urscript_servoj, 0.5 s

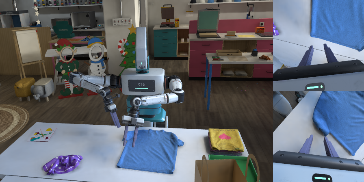R joints 120 59 -118 131 102 -61 -56, 359 -155 857, 9 30 -95, 82 52 24, 45. L joints 92 9 -87 70 67 -73 -97, 652 -15 890, 51 -12 -85, -24 93 -28, 44. Torso joints 256. Base. Camera 1928 264 1725, -92 -16 -35, -15 99 -4
servoj([2.0939, 1.0253, -2.0678, 2.2933, 1.7831, -1.0560, -0.9844]) # right
rq_move(165) # right
servoj([1.6063, 0.1528, -1.5248, 1.2230, 1.1645, -1.2702, -1.6926]) # left
rq_move(167) # left
set_torso([0.256])
set_base([0.000, 0.000, 0.0000])

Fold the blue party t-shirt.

servoj([2.0730, 0.9754, -2.0433, 2.3037, 1.7549, -1.1048, -1.2346]) # right
rq_move(177) # right
servoj([1.6014, 0.0268, -1.6041, 1.1105, 1.1264, -1.2487, -1.7461]) # left
set_base([0.000, 0.000, 0.0001])
